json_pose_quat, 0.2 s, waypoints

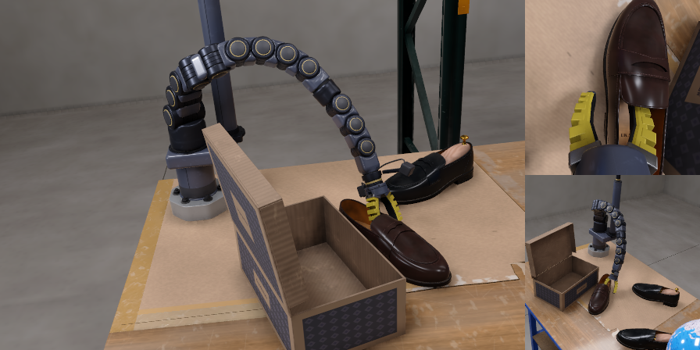R 260 454 55, 48 20 -85, 63 -75 18, 46. Camera 1314 225 741, -89 -3 -45, 2 99 -11
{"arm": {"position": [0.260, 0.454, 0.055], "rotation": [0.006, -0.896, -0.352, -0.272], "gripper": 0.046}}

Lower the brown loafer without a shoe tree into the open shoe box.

{"arm": {"position": [0.268, 0.458, 0.046], "rotation": [0.007, -0.895, -0.352, -0.272], "gripper": 0.045}}
